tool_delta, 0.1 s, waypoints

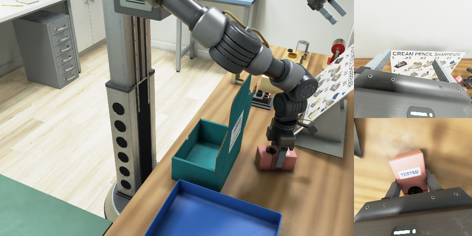R 338 720 822, 0 100 0, 0 0 -100, 58. L 602 381 1222, 66 56 -50, -61 0 -79, 110. Base. Camera 752, 1 57 82, 100 -2 0

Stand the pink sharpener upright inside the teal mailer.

R500499456500500500490 L500499500499500500500 B500500500
